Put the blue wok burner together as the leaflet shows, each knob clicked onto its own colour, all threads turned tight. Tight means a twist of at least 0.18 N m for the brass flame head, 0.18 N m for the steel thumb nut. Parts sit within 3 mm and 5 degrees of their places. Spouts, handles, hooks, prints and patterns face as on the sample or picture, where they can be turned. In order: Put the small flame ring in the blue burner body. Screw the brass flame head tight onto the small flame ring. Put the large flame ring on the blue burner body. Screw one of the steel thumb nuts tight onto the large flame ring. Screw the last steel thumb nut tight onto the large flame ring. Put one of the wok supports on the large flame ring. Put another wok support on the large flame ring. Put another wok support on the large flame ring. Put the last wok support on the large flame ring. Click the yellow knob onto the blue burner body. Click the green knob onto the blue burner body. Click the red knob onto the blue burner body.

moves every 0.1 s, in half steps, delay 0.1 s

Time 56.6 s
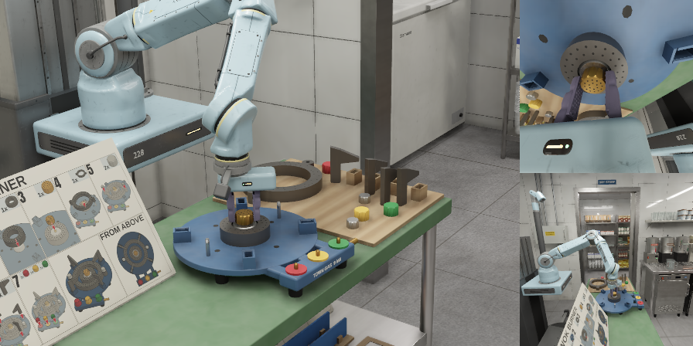C521 R480667616500600500400500497034e488568682

hold
R500500500500498500510
R500500500500498500508
hold
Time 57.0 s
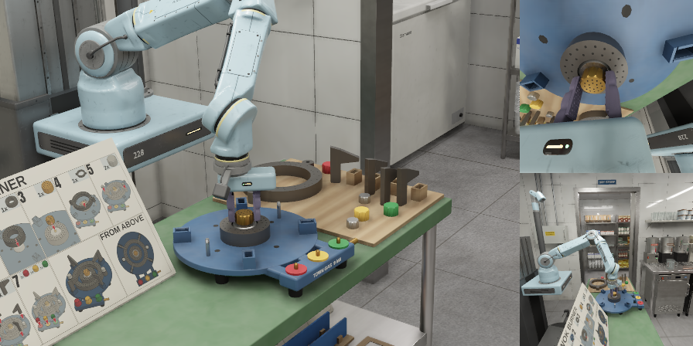C521 R480667616500600500400500497038e488568682

hold
R499500498500486500500
R496500493500460500500
R497500487500432500500
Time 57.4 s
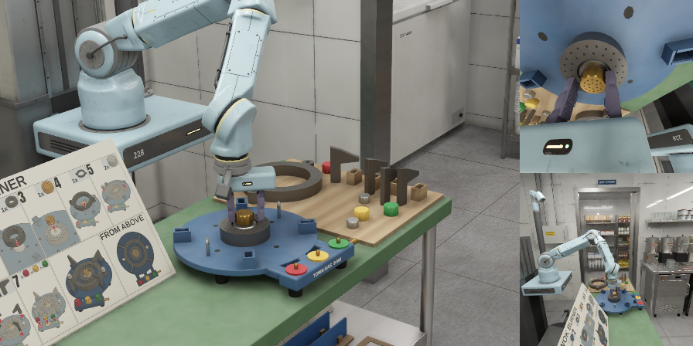C521 R480667616500600500401500489042e488568682

R501500483502408499500
R508500485502396499500
R513500484500392500500
R515500487500390500500
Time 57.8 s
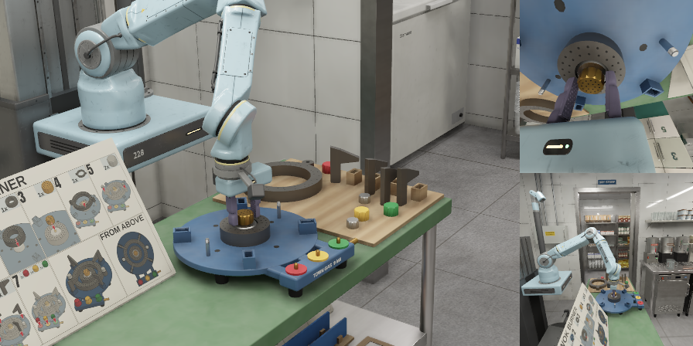C521 R480667613501600500430501428042e481563676

R519500492500390500500
R519500497500392500500
R520500502500390500500
R518500503500392500500
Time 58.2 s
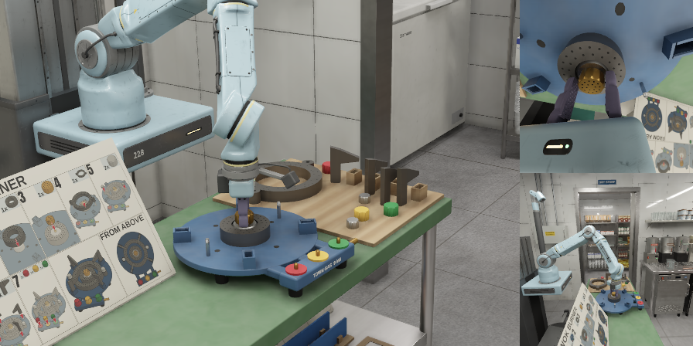C521 R484667612500600500505500400042e475560670

R519500507500390500500
R518498511500390500500
R513500515500392500500
R509500516500392500500
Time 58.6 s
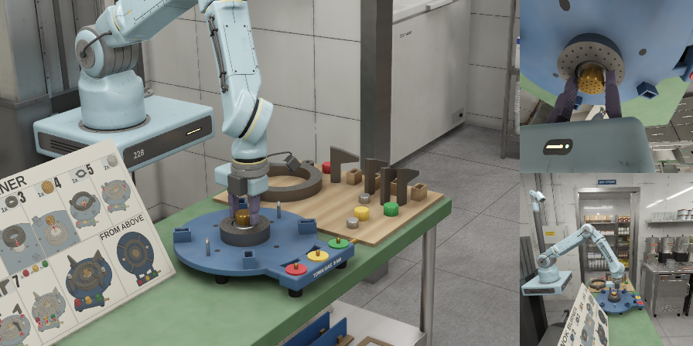C521 R488666613501600500577500437042e468557666

R507500518500394500500
R503500519500392500500
R498500520501392502500
R494500518500392500500
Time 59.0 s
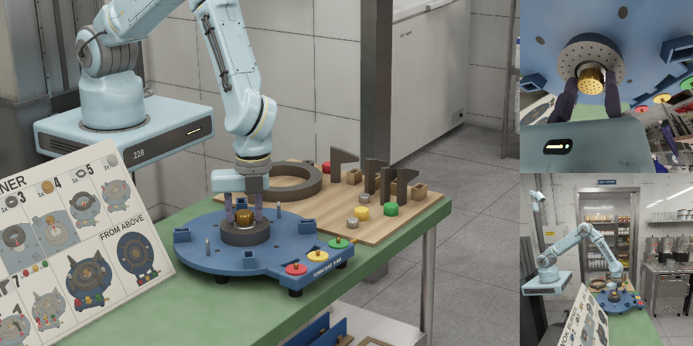C521 R489666617500600500599499513042e462554662

R491500518500394500500
R487500516500390500500
R485500513500390500500
R482500510500392500500
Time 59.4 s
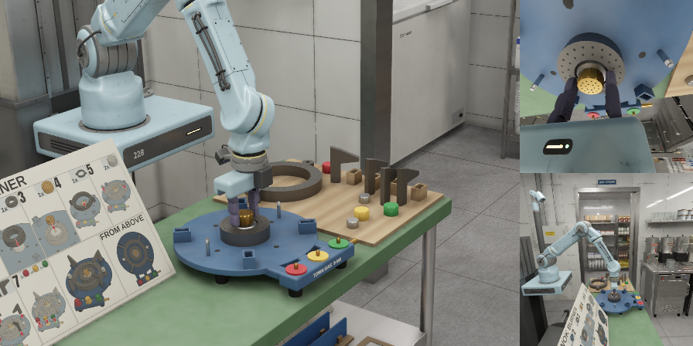C521 R487666621500600500559500581042e454551659

R481500506500392500500
R480500501500392500500
R480500498500392500500
R482500494500390500500
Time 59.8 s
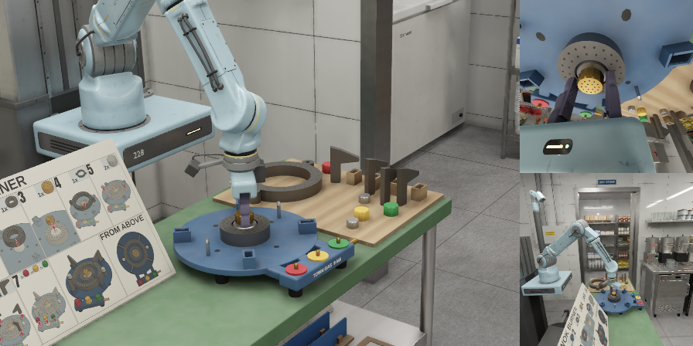C521 R483666622500600500480500598042e445551654

R484500490500394500500
R486500486500394500500
R489500483501394502500
R493502482503396500500
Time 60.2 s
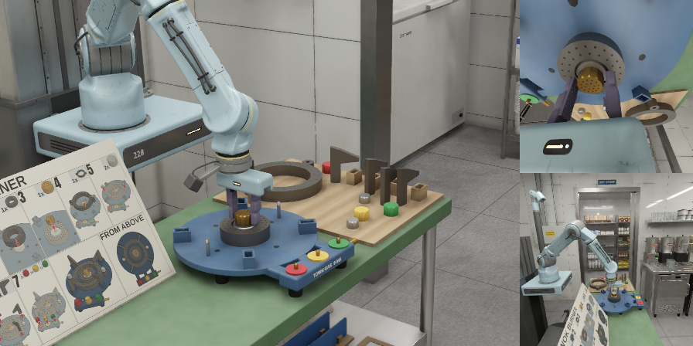C521 R479666619500600499415500553042e436552648

R496502483502398499500
R499500483500400500500e458528473
R505498485500412500500e461530473
R509500489500430500500e475526480
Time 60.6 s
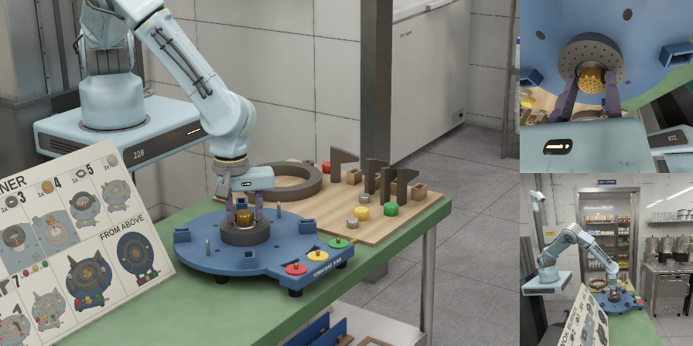C521 R479666616500600500402500481042e427557643

R507502496500464500500e494512492
R503500500
hold
hold
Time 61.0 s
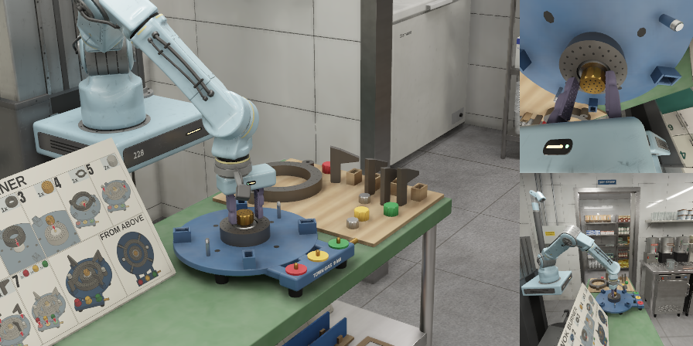C521 R480666615500600500409500459042e424561640

R501500502500502500460
R501500502500500500460
R501500502500500500461
hold
hold
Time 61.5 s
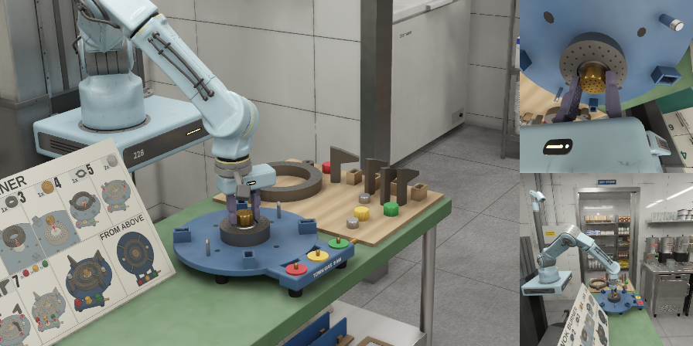C521 R480666615500600500409500459035e424561640

hold
R501500502502508499500
R500500506502536499500
R499500511500564500500e520482514
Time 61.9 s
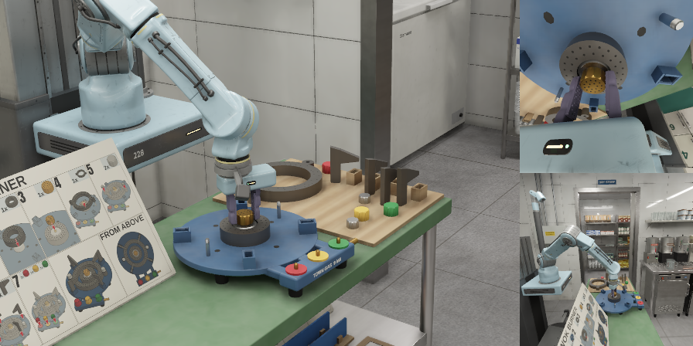C521 R480666615500600500408500461035e424561640

R500500513500586500500e536472524
R502500514499600498500
R505500515499606498500
R507500515500608500500
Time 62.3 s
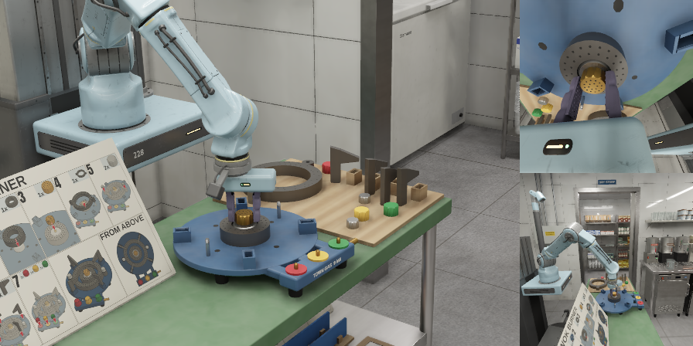C521 R480666617500600500402500520035e431556644

R512500514500612500500
R512500511500608500500
R515500508500608500500
R515500505500610500500
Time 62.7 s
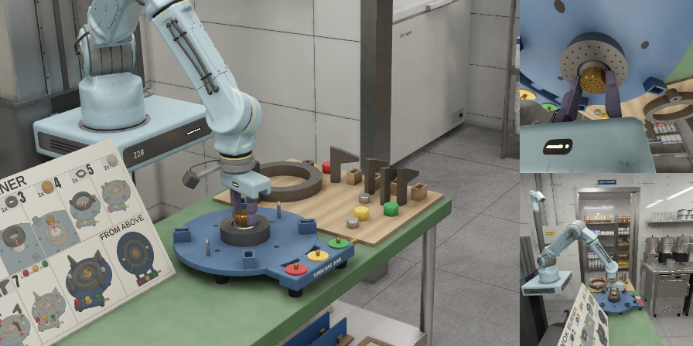C521 R482666620500600500447500585035e439552649

R517500501500610500500
R516500500498608501500
R515500495498610501500
R512500492500608500500
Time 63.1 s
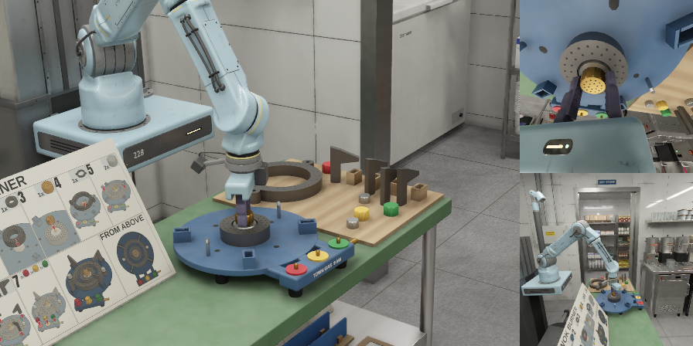C521 R485666621500600500527500596035e448551655

R512500490498608501500
R508500488498608501500
R507500486498610501500
R504500486498610501500
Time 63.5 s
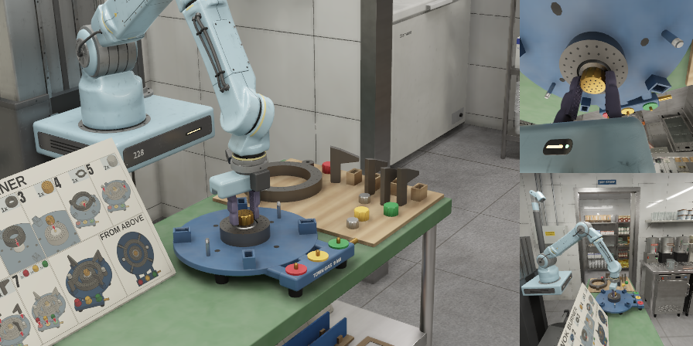C521 R488666619501600500588499547035e456552659

R500500484500610500500
R495500485500610500500
R494500487501608502500
R490500488501610502500
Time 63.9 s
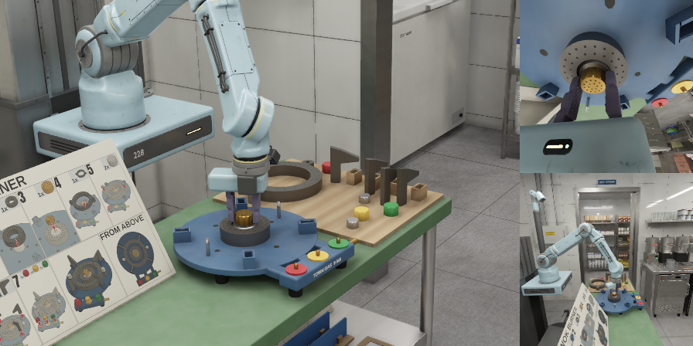C521 R488667615501600500595499468035e464554663

R489500491501608502500
R486500493501608502500
R486500496501608502500
R486500499501608502500
